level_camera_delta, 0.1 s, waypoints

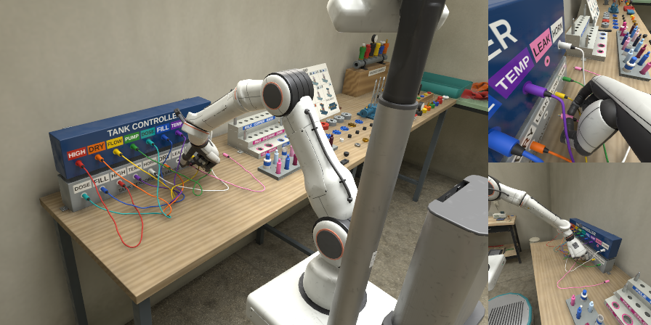R -175 699 1286, -50 84 21, 67 23 71, 0, tips 25 52 154, 26 79 156, 9 64 88, -15 61 79, -31 60 72. Base. Camera 746, 3 46 89, 100 -6 0

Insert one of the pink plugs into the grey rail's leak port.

R488504502501500499501t502513494i502488493m500500500r500501500l501500500 B500500500
